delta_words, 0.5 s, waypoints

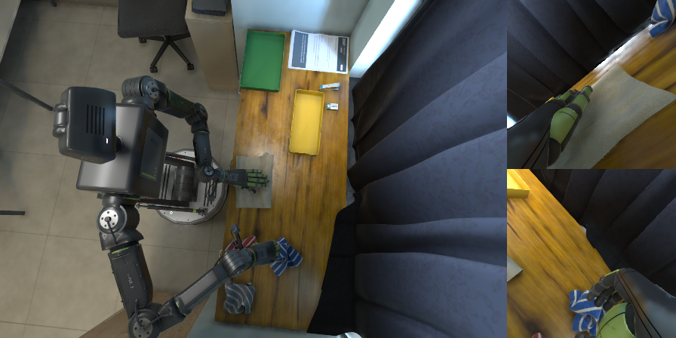R 36 1021 -99, -1 100 0, 98 1 18, 46, tips 15 16 124, 21 77 125, 4 77 125, -13 78 122, -28 79 109. L -27 1200 167, 44 90 -2, -89 44 7, 29, tips 56 -104 74, 26 -143 97, 4 -153 102, -18 -145 97, -40 -123 85. Base. Camera 1922, 0 98 20, 100 0 0

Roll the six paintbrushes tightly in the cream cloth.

R right 0 open 1t500500500i500500500m500500500r500500500l500500500 L left 12 down 7 away 1 tipleft 1 close 1t500500500i501500500m500500500r500500500l500501501 B500500500
